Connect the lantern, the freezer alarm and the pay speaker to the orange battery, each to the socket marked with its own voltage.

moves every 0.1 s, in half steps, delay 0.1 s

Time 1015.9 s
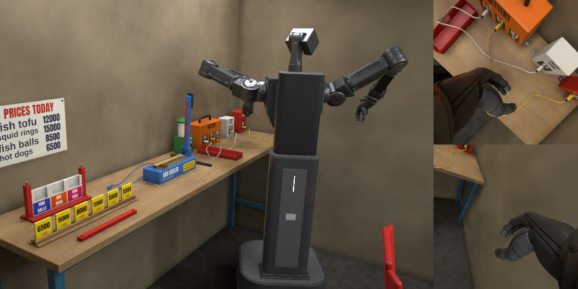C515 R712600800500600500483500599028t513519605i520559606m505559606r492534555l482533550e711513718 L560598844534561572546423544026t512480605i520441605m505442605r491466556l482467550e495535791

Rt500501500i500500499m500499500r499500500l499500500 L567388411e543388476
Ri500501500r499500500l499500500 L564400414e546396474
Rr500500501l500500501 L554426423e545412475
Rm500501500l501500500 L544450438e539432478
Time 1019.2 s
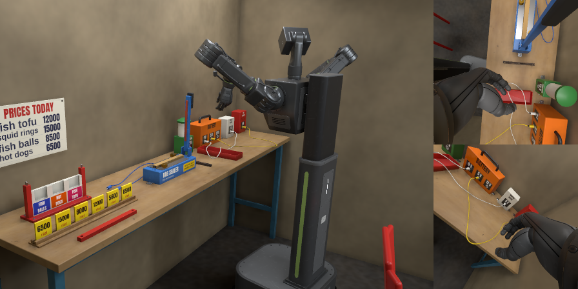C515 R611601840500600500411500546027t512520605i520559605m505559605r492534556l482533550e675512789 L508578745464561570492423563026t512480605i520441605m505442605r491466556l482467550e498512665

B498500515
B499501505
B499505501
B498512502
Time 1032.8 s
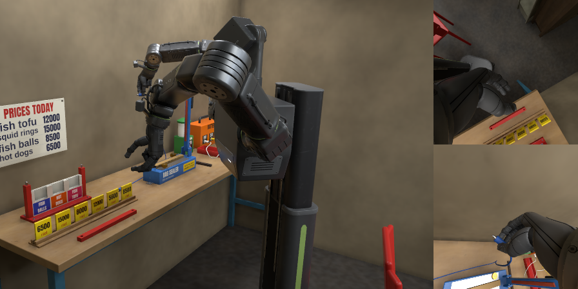C515 R423558689494600497454500589007t512529604i520549605m505548605r491536547l482536543e513510659 L451578500422561514445423532026t512480605i520441605m505442605r491466556l482467550e508512444

B472473501
B464466501
B458460501
B453456502
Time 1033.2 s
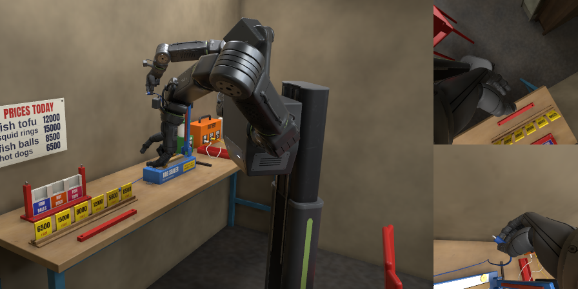C515 R433558703494600497453500589007t512529604i520549605m505548605r491536547l482536543e521510671 L460578515422561514445423532026t512480605i520441605m505442605r491466556l482467550e516512456

B451454502
B451454502
B453455501
B456458501
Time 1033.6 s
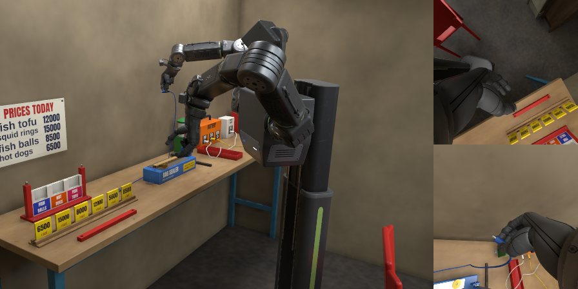C515 R448559729494600497453500588007t512529604i520549605m505548605r491536547l482536543e537510700 L477577541422561513445423532026t512480605i520441605m505442605r491466556l482467550e534512485

B461463501
B468470501
B476477501
B485486501
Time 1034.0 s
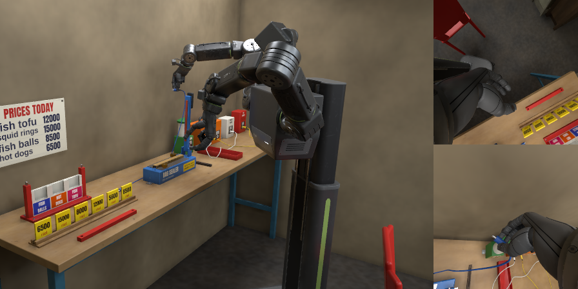C515 R457559744494600497453500588007t512529604i520549605m505548605r491536547l482536543e546510713 L486577557422561513445423532026t512480605i520441605m505442605r491466556l482467550e543512498

B494494500
hold
hold
hold
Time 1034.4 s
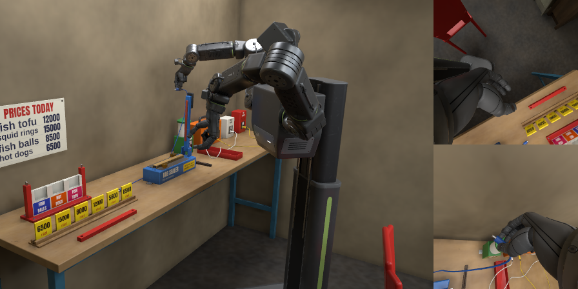C515 R459558746494600497453500588007t512529604i520549605m505548605r491536547l482536543e548510718 L488578559422561513445423532026t512480605i520441605m505442605r491466556l482467550e546512503

hold
hold
hold
hold
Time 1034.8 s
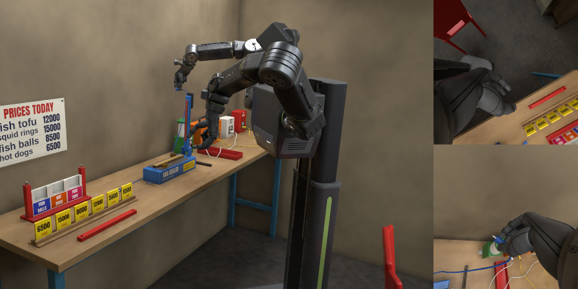C515 R459559747494600497453500588007t512529604i520549605m505548605r491536547l482536543e548510718 L488577559422561513445423532026t512480605i520441605m505442605r491466556l482467550e546512503

R502494499
R504480516500504500500
R506470539500510500500
R514482576500522500500
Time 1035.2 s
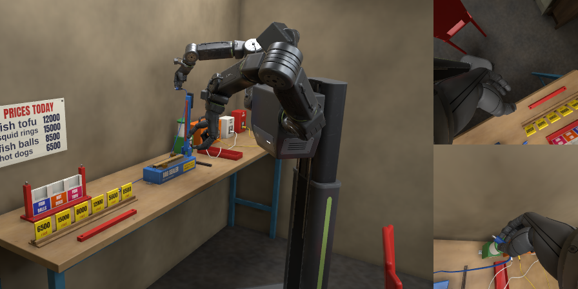C515 R458557748494600497454500589007t512529604i520549605m505548605r491536547l482536543e548510718 L488578559422561513445423532026t512480605i520441605m505442605r491466556l482467550e546512503

R519508605501534502500
R529544620501546502500
R538574620501552502500
R550600600501556502500e472526516
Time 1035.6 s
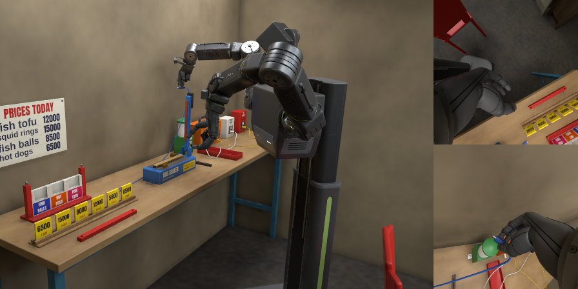C515 R461560765493600497472500596007t512529604i520549605m505548605r491536547l482536543e545513720 L488578559422561513445423532026t512480605i520441605m505442605r491466556l482467550e546512503

R559618578503556501500t504523490i497488495m500490495e478524513
R569630548503556501500e482518509
R574636523502554499500
R575638498500552500500
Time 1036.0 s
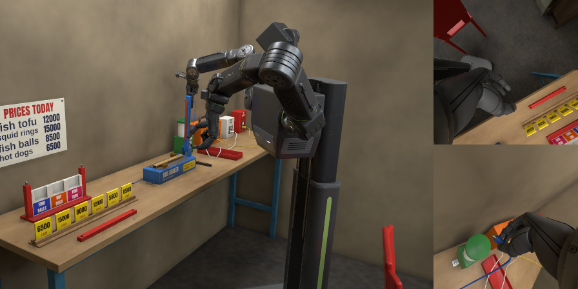C515 R471580778492600500504500600007t513529604i520549605m506548605r491536547l482536543e541517722 L488578559422561513445423532026t512480605i520441605m505442605r491466556l482467550e546512503

R575638480500548500500
R573638463500544500500
R571634453500540500500
R566634444500536500500
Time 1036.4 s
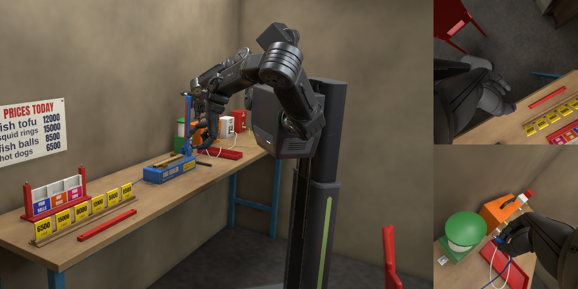C515 R483603775492600502531500595007t513529604i519549605m507548605r491536547l482536543e539520724 L488578559422561513445423532026t512480605i520441605m505442605r491466556l482467550e546512503

R560632441500532500500
R550628444500528500500
R538620452500522500500
R521596467500516500500
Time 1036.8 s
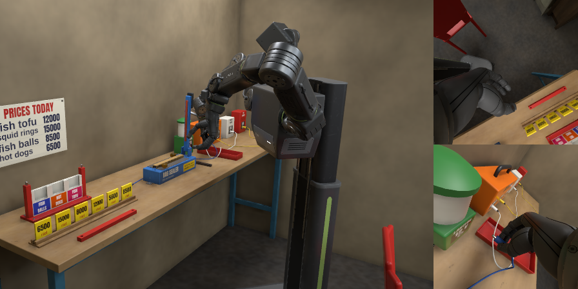C515 R492625766492600504547500588007t513529604i519549605m507548605r491536547l482536543e535527726 L488578559422561513445423532026t512480605i520441605m505442605r491466556l482467550e546512503

R507570483
R499542494
R499522498
R501510497
